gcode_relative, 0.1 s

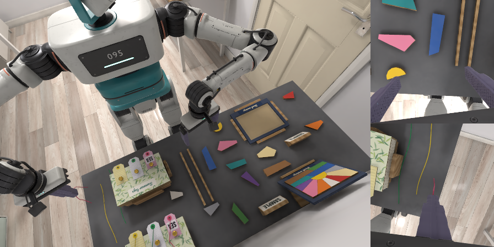R 428 -321 934, 0 1 -100, 19 -98 -1, 0. L 378 190 908, 0 0 -100, 26 -96 0, 128. Base. Camera 680 73 1598, -47 10 -88, 36 93 -9

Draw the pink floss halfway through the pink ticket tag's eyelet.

T1 G91 G1 X-1.1 Y5.2 Z8.3 A-0.2 B0.1 C-0.2 S0.0
